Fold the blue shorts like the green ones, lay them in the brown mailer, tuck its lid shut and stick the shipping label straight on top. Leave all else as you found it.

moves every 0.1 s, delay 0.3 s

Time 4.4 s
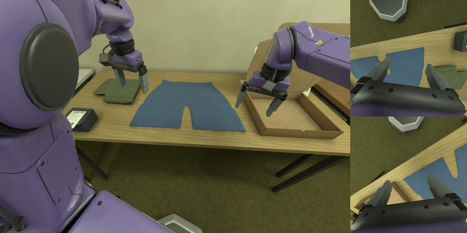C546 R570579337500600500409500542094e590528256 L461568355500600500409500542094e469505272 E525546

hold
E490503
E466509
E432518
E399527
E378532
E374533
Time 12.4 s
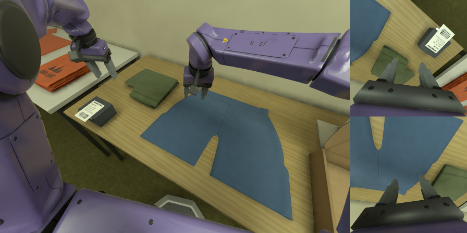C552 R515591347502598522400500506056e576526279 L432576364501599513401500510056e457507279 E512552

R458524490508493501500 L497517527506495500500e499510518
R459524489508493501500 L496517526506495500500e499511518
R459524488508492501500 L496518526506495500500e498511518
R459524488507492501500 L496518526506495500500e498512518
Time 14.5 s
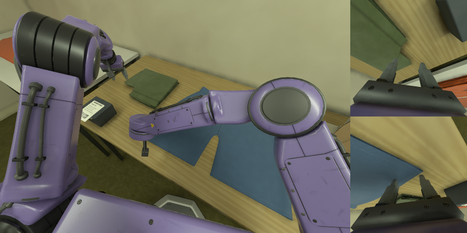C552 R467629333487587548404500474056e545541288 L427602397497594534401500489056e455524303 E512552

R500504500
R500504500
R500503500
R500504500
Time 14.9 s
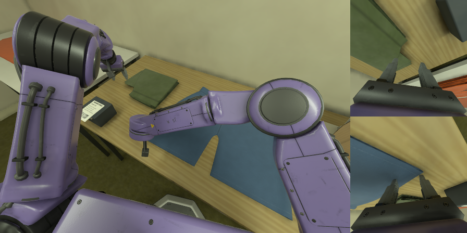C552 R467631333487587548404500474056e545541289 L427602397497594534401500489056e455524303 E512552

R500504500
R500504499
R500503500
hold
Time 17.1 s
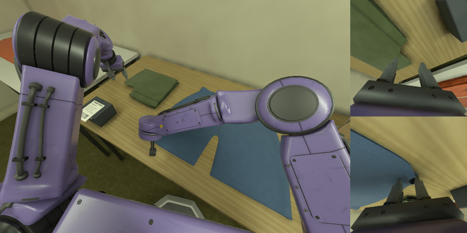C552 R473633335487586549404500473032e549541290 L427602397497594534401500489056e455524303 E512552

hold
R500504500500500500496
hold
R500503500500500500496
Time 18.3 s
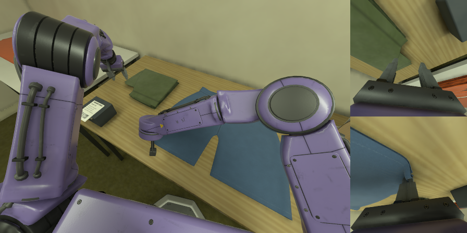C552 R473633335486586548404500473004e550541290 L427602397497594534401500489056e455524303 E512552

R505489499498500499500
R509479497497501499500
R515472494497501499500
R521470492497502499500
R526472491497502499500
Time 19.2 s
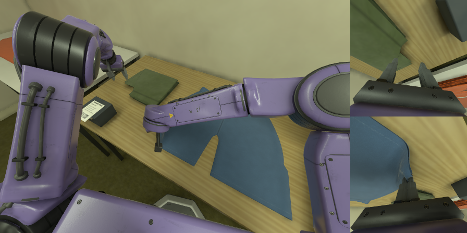C552 R485618331489589544403500477004e562532285 L427602397497594534401500489056e455524303 E512552

R536490486498506499500
R537493486499507500500
R538495487499507500500
R538497486499506500500
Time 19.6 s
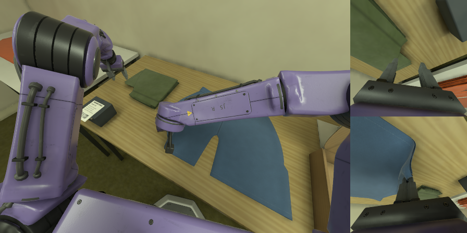C552 R496613327493590543401500483004e572526280 L427602397497594534401500489056e455524303 E512552

R538498486499506499500
R537498486499506499500
R537498486499506499500
R536499486499506500500
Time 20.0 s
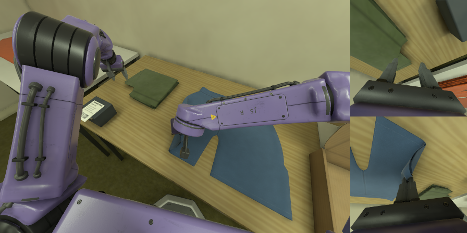C552 R512612321496590543400500492004e584524274 L427602397497594534401500489056e455524303 E512552

R531500488499505500500
R523500491499504500500
R513500495
hold
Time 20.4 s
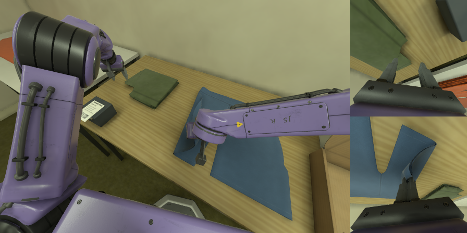C552 R524611316499591542400500499004e594523267 L427602397497594534401500489056e455524303 E512552

hold
hold
hold
hold
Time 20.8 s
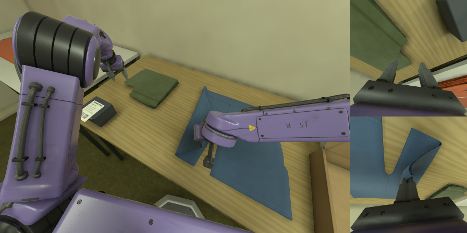C552 R527611315500591542400500500004e596523265 L427602397497594534401500489056e455524303 E512552

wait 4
R499499500 B500500499
L501500500 B500500497
L503500501500501500500 B500500495
R499500500 L505500502 B500500494
R498500501500499500500 L506500502 B500500493
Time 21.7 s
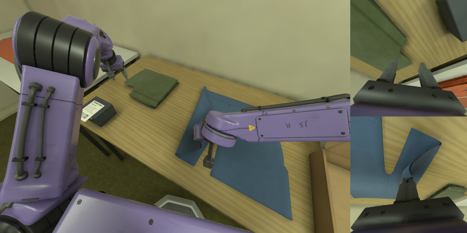C552 R527611315500591542400500500004e596523265 L427602397497594534401500489056e455524303 E512552

R496500501 L505500502 B500500491
R495500501500498500500 L505500502500501500500 B500500489
R494500501 L505500502 B500500488
R493500502500498500500 L504499501 B500500488
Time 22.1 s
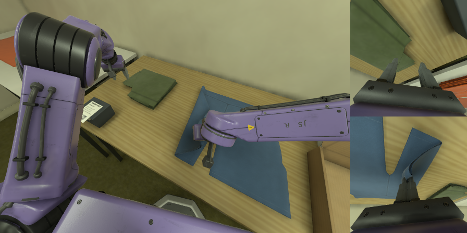C552 R526611316500591542400500499004e596523265 L429602398497594534401500490056e456524303 E512552

R491500502500498500500 L504499501 B500500486
R490499502500497500500 L504500501500501500500 B500500485
R490499502500497500500 L505500501 B500500483
R489500503500496500500 L504500501 B500500483
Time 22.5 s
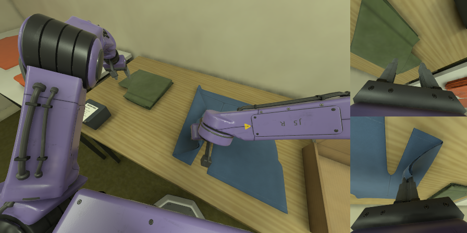C552 R524611316499591542400500497004e594523267 L430602398497594534400500491056e456525304 E512552

R488500503500496500500 L504500501 B500500481
R487500503500496500500 L504500501500501500500 B500500480
R486500503500496500500 L504500502 B500500479
R485500502500496500500 L503499501 B500500479
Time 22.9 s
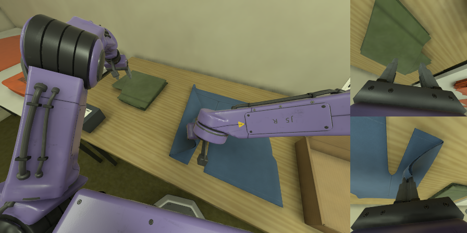C552 R519611317497591542400500492004e591523269 L432602399497594534400500492056e456525304 E512552

R484499502500496500500 L503499501 B500500478
R484499502500496500500 L503499501 B500500477
R483500502500495501500 L503500501 B500500477
R483500502500495501500 L503500501500501500500 B500500476
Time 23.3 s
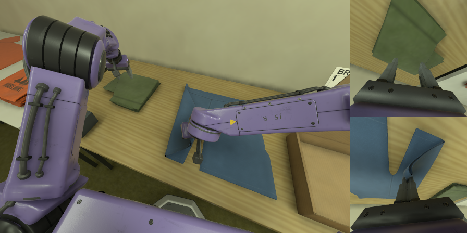C552 R514611318495591542401501487004e588523271 L433602399498594534400500493056e457525304 E512552

R482500502500495500500 B500500475
R482499502501495500500 L502500501 B500500475
R481500501500494500500 L501500500 B500500475
R480500501500494500500 L501500500 B500500475
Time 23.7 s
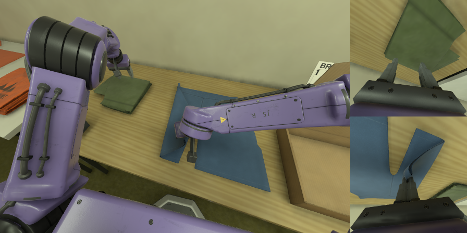C552 R508611319492591541402500481004e584524274 L434602400498594534400500493056e458526304 E512552

R480500501500494500500 B500500474
R481499500500495500500 L501500500 B500500475
R481499499500494501500 B500500475
R480500499500494501500 B500500475
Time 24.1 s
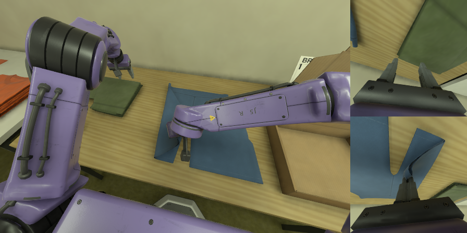C552 R501611320490591540403501474004e579525277 L435602400498594534400500494056e458526304 E512552

R480500499500494500500 B500500474
R480500499500495500500 B500500475
R480499499500495500500 B500500476
R481500498500494500500 L498499499 B500500477
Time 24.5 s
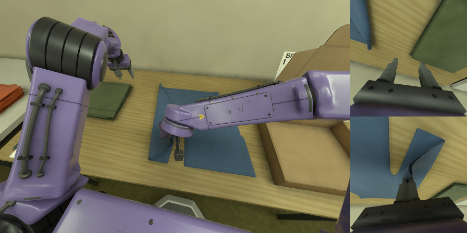C552 R494611320486591539406500467004e575526279 L435602400498594534400500493056e458526304 E512552

R481500498500494500500 B500500477
R482500497500495500500 L498499499 B500500477
R482499497500495501500 L499500499 B500500478
R483499497500495501500 L498500499 B500500479
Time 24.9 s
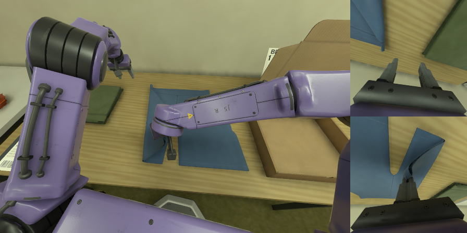C552 R485611319483591538409501459004e570527282 L435602400498594534400500493056e457526304 E512552

R483500497500495500500 L497500499500499500500 B500500480
R483500496500495500500 L497500499 B500500481
R484500496500495500500e487500500 L497500499 B500500482
R485500496500496500500e489500500 L496500498 B500500483
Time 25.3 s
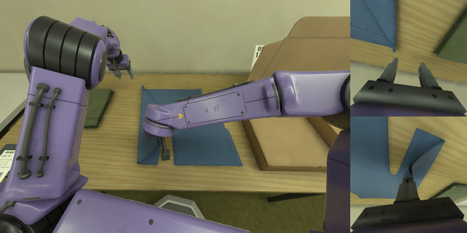C552 R479611318481591537412500453004e566529283 L434602400498594534400500493056e457525304 E512552

R486500497500496500500 L496499498 B500500484
R487499497500496500500 L496499498500499500500 B500500486
R488500496500496500500 L496500499 B500500487
R489500497501497500500 L496500499 B500500488
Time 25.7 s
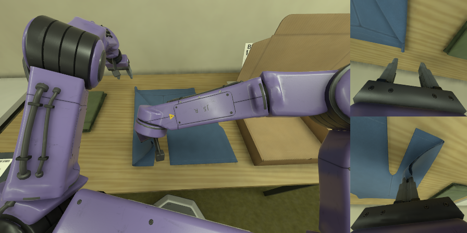C552 R474611317479591536414500449004e562529283 L433602399498594534400500493056e457525304 E512552

R490500497500497500500 L496500498 B500500490
R491499497 L496500498500499500500 B500500491
R492499497500498501500 L495500498 B500500492
R493499497500498501500 L496500498 B500500494
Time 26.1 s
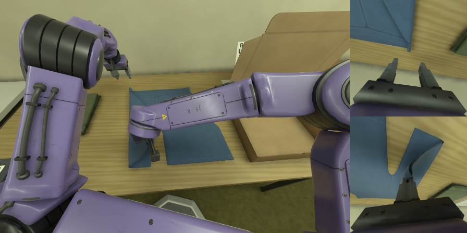C552 R469611316477591535417501444004e558530284 L431602399497594534400500492056e456525303 E512552

R494500498500498500500 L495500498 B500500496
R495500498 L495500498500499500500 B500500497
R496500498500499500500 L495500498
R497500499500499500500 L496499498
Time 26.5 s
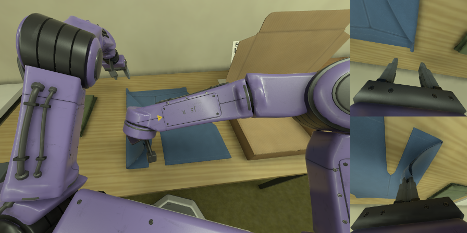C552 R466611315476591534418500442004e557530284 L430602398497594534400500491056e455524303 E512552

R498500499 L496499498
R498500499 L496499498500499501500
hold
hold
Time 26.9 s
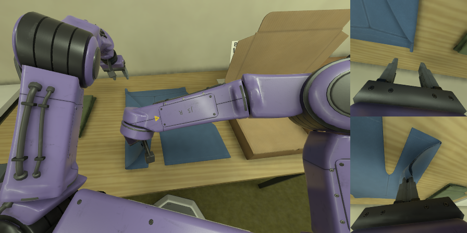C552 R465611314475591534419500441004e556531284 L428602397497594534401500490056e455524303 E512552

hold
hold
L500505501500500500486
L499512502
L498521504
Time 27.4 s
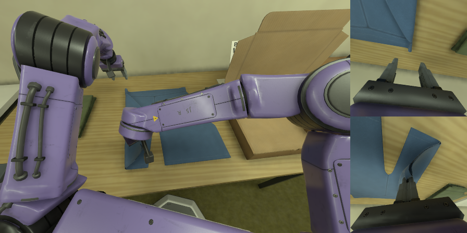C552 R464611314475591534419500441004e555531284 L427602397496594534401500489056e455524303 E512552

L498527505
L498530506
L498531506
L498531506
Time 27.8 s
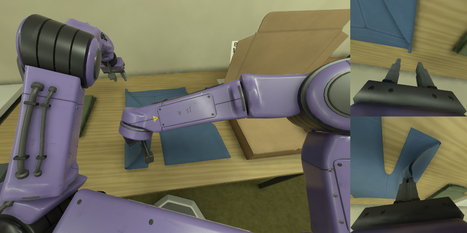C552 R464611314475591534419500441004e555531284 L426607398496594534401500489042e454527306 E512552

L498530505
L498525505
L499518504
L500510502
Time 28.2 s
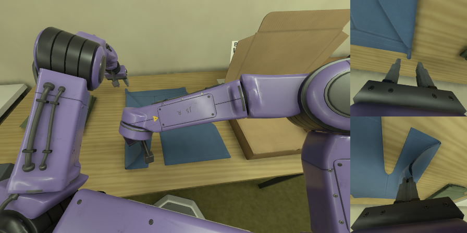C552 R464611314475591534419500441004e555531284 L426620401496594533401500489042e452532310 E512552

hold
hold
hold
hold
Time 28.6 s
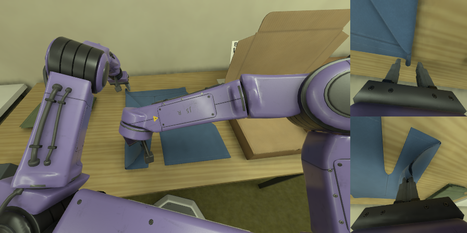C552 R464611314475591534419500441004e555531284 L425625402496594534401500489042e452535312 E512552

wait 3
L500502500
L500505500
L501509501
L501512501500499499500
L501513501
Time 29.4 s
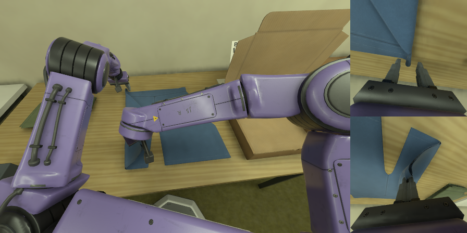C552 R464611314475591534419500441004e555531284 L425625402496594534401500489042e451536312 E512552

L501513501
L501511501501500500500
L501509500
L501504500
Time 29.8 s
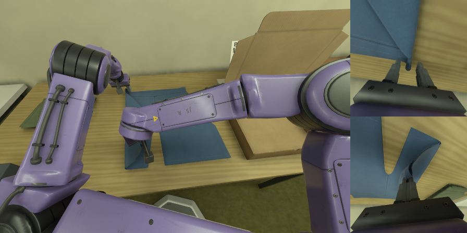C552 R464611314475591534419500441004e555531284 L426629402496594534401500488042e451538314 E512552

hold
hold
hold
hold
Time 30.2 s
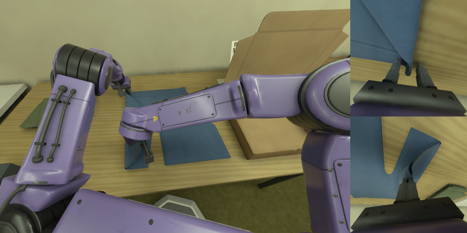C552 R464611314475591534419500441004e555531284 L426632402496594534401500488042e451539314 E512552

hold
hold
L501499500
Le504502500
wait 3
L500500500500500500460
L500500500500500500460
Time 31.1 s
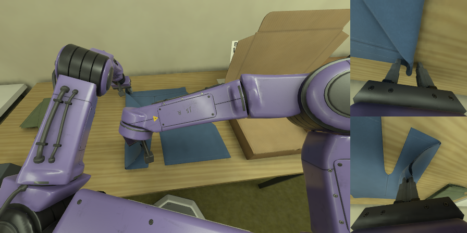C552 R464611314475591534419500441004e555531284 L426632402496594534401500488042e452539314 E512552

L500500500500500500463
hold
hold
hold
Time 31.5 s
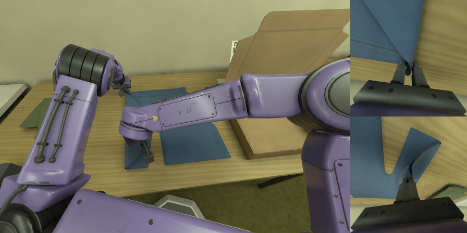C552 R464611314475591534419500441004e555531284 L426632402496594534401501488006e452539314 E512552

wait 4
Le495497500
Le485493499
L499500499e475491499
Le471492498
Le470494498
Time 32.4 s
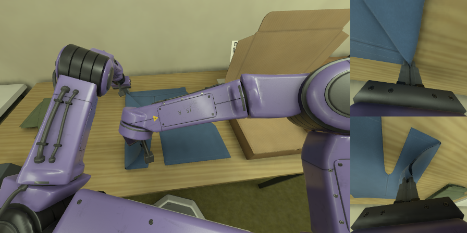C552 R464611314475591534419500441004e555531284 L426632402496594534401500488006e450539314 E512552

Le471496498
Le471498498
Le471500498
L500500500e471502498
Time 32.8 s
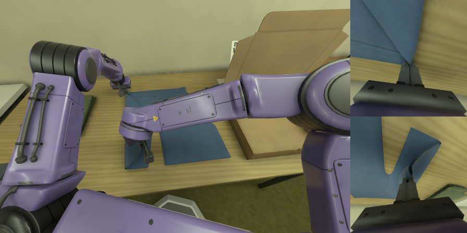C552 R464611314475591534419500441004e555531284 L426632402496594534401501488006e439536313 E512552

Le471504498
Le470506497
L500500500e470508497
Le469511497
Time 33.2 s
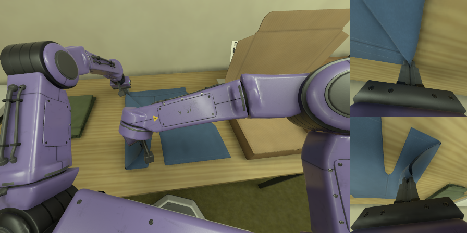C552 R464611314475591534419500441004e555531284 L426632402497594534401501488006e428536312 E512552

Le469514497
L500499500e471515496
R502496499500501500500 L501494501
R504491498499503500500 L504486501501500500500
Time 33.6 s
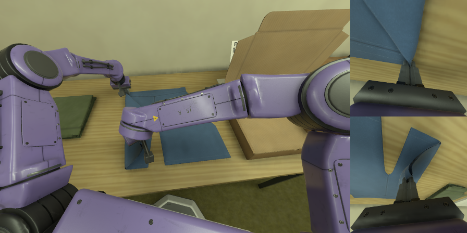C552 R464611314475591534419500441004e555531284 L426632402497594534401501488006e417540311 E512552

R508485497498505500500 L508476501502500501500
R512480496497507501500 L513468500503500501500
R515477495496509501500 L516465501504500501500
R516476495496510501500 L519465501504501501500
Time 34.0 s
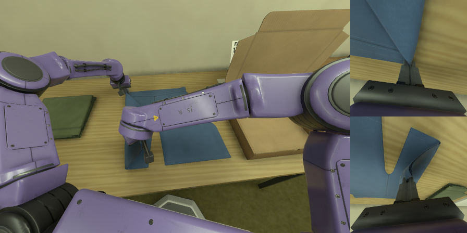C552 R465609314476591534418500443004e557529283 L427629402497594535401501488006e413540309 E512552

R518475495496510501500 L522467502504501501500
R520475496495511502500 L524469502504501501500
R522475496495512502500 L527472502504501501500
R522475497494512502500 L530474502503502502500e514489497
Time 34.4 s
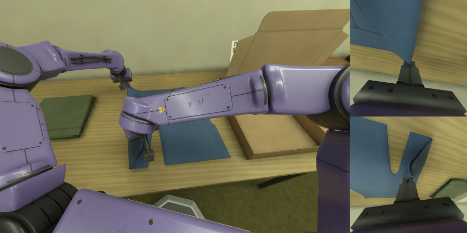C552 R470601312478592532412496452004e563526281 L433617403495592539401500489006e416532306 E512552

R523477497494512502500 L532476503503502502500
R523478498494512503500 L533478503503503502500
R525481498494513503500 L534481503504503502500
R527483498494513503500 L536484503504503502500
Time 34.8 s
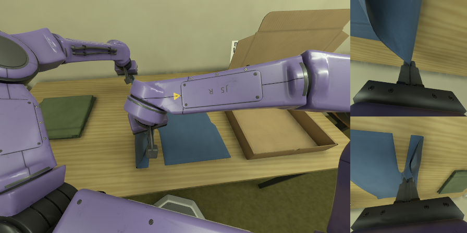C552 R479590311480594529406490468004e571523278 L445605404494590544400498491006e422528305 E512552

R530489498494513504500 L537488504504503503500
R532494499494513504500 L537494505504504503500
R535501500494514505500e532504489 L538499505504504504500
R536507500494514505500 L537504505504503504500
